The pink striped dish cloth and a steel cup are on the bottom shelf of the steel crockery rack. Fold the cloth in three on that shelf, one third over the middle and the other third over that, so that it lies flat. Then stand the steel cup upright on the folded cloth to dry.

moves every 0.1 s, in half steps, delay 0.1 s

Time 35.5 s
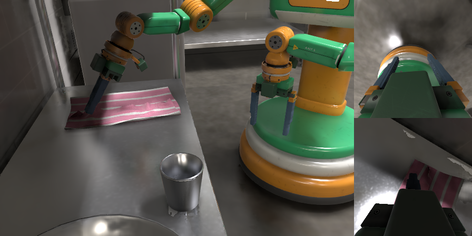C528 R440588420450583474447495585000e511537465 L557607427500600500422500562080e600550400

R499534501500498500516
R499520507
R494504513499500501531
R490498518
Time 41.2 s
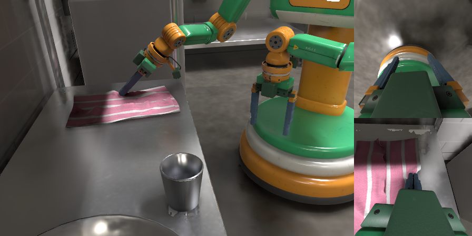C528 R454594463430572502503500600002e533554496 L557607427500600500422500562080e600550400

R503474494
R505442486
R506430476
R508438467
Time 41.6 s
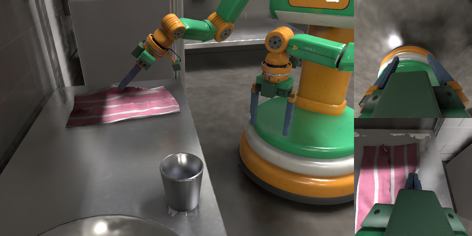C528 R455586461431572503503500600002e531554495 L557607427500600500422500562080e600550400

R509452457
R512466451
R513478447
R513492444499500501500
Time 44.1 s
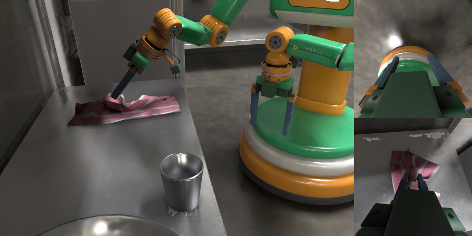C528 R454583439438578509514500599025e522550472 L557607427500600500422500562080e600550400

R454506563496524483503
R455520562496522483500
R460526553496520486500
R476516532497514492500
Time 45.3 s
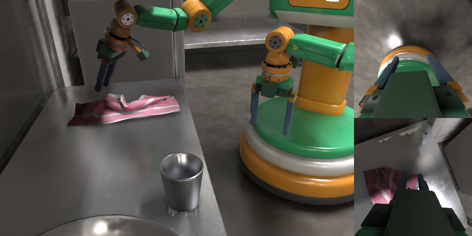C528 R441586457457589515533500594028e511539471 L557607427500600500422500562080e600550400

R500488494500460492500e504502490
R501488496498454493500e504502490
R504492501500450494500e507502490
R507496507501448496500e506502487
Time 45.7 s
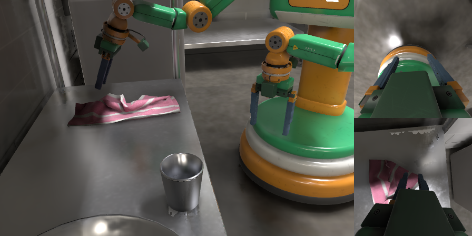C528 R440583456459591502505500600028e512540469 L557607427500600500422500562080e600550400

R509502508500448497500e506504487
R513508509500452500500e507506490
R515510511499458501500e507504490
R515510511500466503500e505502491
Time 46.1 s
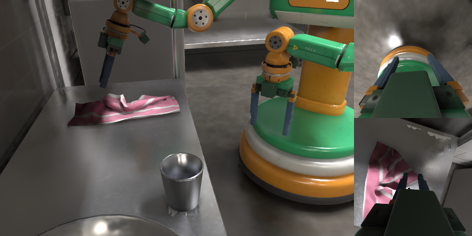C528 R443584458464592485463501593028e514541467 L557607427500600500422500562080e600550400

R512508508501474501500e504500493
R510506504501484501500e501500496
R506502503e501502499
R501500501500498500500
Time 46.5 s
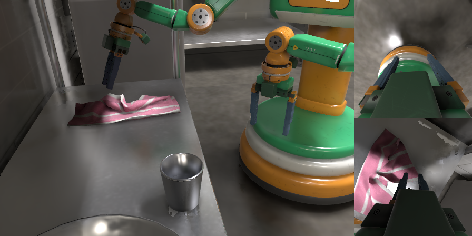C528 R445586459465591479448500585028e515542466 L557607427500600500422500562080e600550400

hold
hold
R500522503501500501500
R497544506
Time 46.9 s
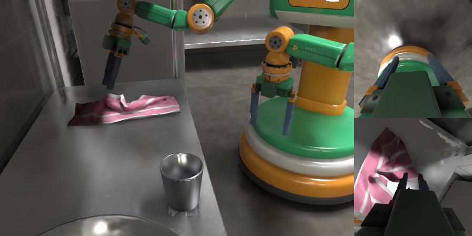C528 R444587459465591478447500585028e515542466 L557607427500600500422500562080e600550400

R499544504
R500534503
R501518501
R503512500501502499497
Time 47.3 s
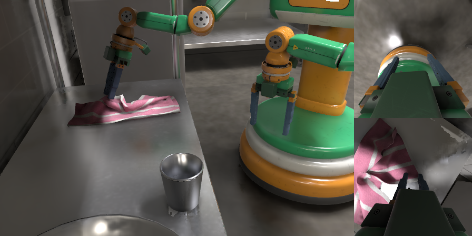C528 R444594460465591478447500585028e515543468 L557606427500600500422500562080e600550400

R503512500501500499508
hold
hold
hold
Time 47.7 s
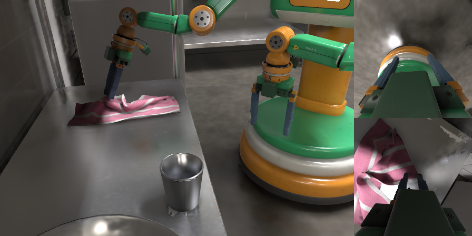C528 R444594460464591479447499585026e516543468 L557607427500600500422500562080e600550400

hold
R503510500501500499490
R503508500501500499490
R503508500501500499490
R503508500501500499493
hold
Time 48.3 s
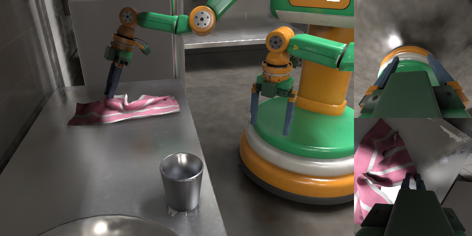C528 R444594460464591479447499585015e516543468 L557607427500600500422500562080e600550400

R501508499500500497495
hold
hold
R503506500
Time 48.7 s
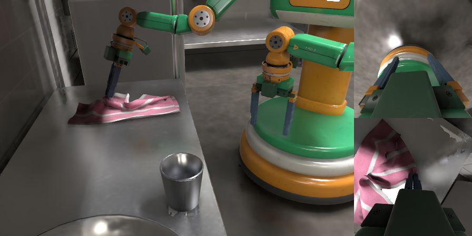C528 R444594460465591479448500585002e515543468 L557607427500600500422500562080e600550400

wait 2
R501468490499500501500
R496432480497498503500
R491422462496498507500
R489434447493498510500
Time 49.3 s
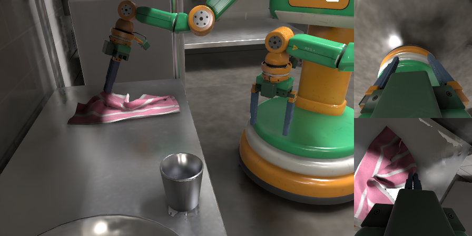C528 R443585457464590478447499585002e515541464 L557607427500600500422500562080e600550400

R487452434491496513500
R482470427489494515500
R482490422489494515500
R482506422489496515500
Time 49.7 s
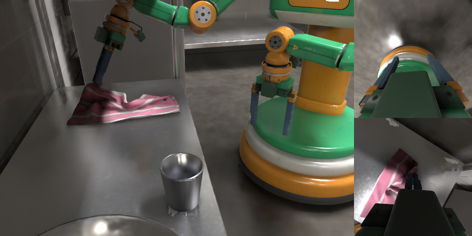C528 R440577444457586472445499584002e515539460 L557607427500600500422500562080e600550400

R485524427489496515500
R487542437489496515500
R489560452492496512500
R493566469496498507500
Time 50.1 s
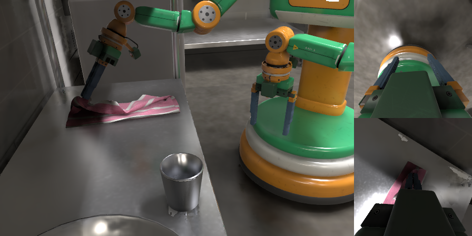C528 R436584427449578465442500582002e517539457 L557607427500600500422500562080e600550400

R499542486497498503500
hold
R501500501
hold
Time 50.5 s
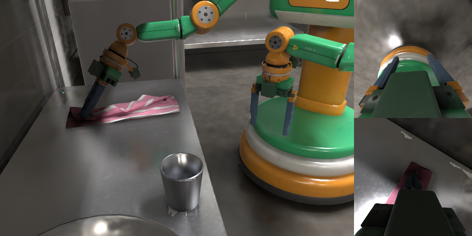C528 R435592424448577463442500581002e516539458 L557607427500600500422500562080e600550400

hold
hold
R501498496500500500512
R502494491500500500520
R504484490
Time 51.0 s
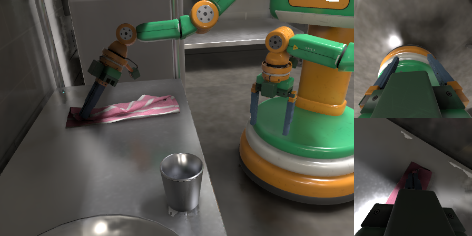C528 R435592424448577463442500581002e516539458 L557607427500600500422500562080e600550400

R507472495500502500522
R522466520504512496500e527512476
R541466545508524488524
R552472555509530484500
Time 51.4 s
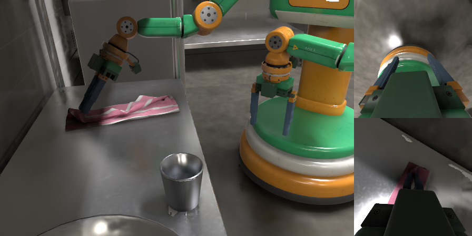C528 R438585426448579468447500585026e521541453 L557607427500600500422500562080e600550400

R554478557509530484500
R551486557508530483500
R551492554508530483500
R554500554507528480500
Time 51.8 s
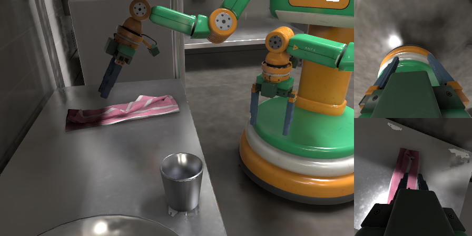C528 R448581436451585481464500593026e527543450 L557607427500600500422500562080e600550400

R554504554505528480500
R552510552505530480500
R554516551505530480500
R555520550503530481500
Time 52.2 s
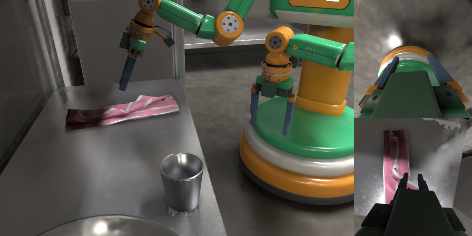C528 R460582448461592494485500599026e530545449 L557607427500600500422500562080e600550400

R552522544502528483500
R531516528502518489500
R510506509503506494500
hold
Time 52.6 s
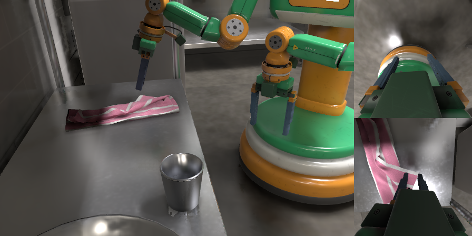C528 R469586457471596501504500600026e534547449 L557607427500600500422500562080e600550400

hold
R500498503
R489492509502506507500e498506509
R474482517502514518500e497520530
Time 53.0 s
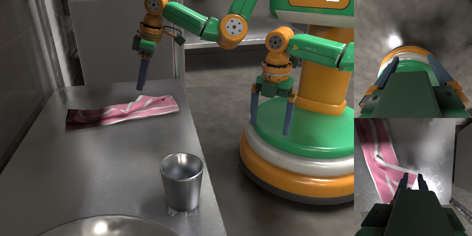C528 R469586457472596502504499600026e533547449 L557607427500600500422500562080e600550400

R464476519503520527500e497532554
R469478510503518530500e498536574
R486488495501510525500e502534585
R506506481500504518500e503526586
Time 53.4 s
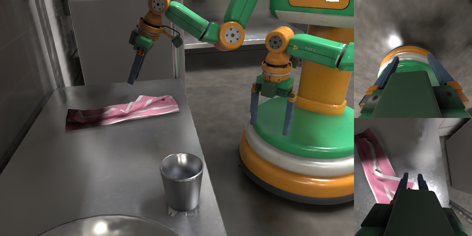C528 R463582460457590509517498598026e533553460 L557607427500600500422500562080e600550400

R524524476e504518576
R533530481499496501500e504510558
R525522490499496499500e503504535
hold
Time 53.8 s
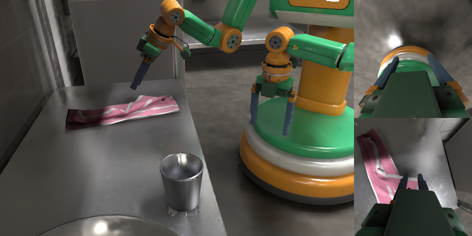C528 R467586456450586510518499598026e534557476 L557607427500600500422500562080e600550400

hold
R501502499499500499500
R503520500
R503536500499498499500
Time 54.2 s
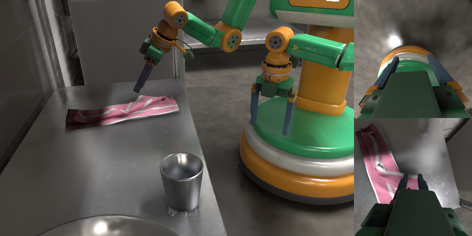C528 R468587455451587509518500598026e534557478 L557607427500600500422500562080e600550400

R501538501
R501530501
R503516500
hold
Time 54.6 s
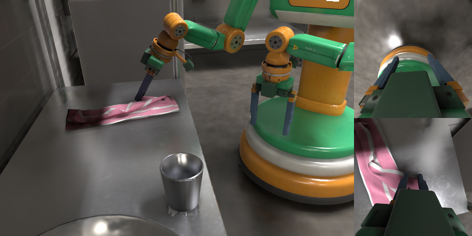C528 R468594455451587508517500598026e537558479 L557607427500600500422500562080e600550400

hold
R503510500500500497490
R503508500500500497490
R500508500500500497493
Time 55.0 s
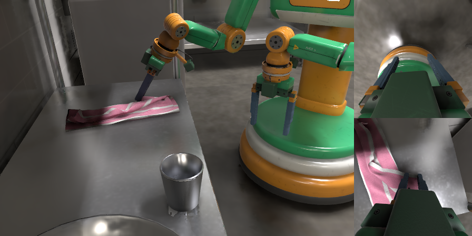C528 R468594455450586508517500598016e537558479 L557607427500600500422500562080e600550400

hold
hold
R500508500499500499495
hold
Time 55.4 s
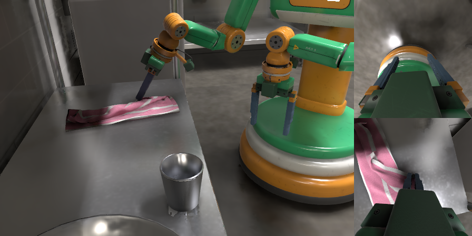C528 R468594455451587508517500598008e537558479 L557607427500600500422500562080e600550400

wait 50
R501506499
hold
hold
R507476493500500503500
R515446484502500507500
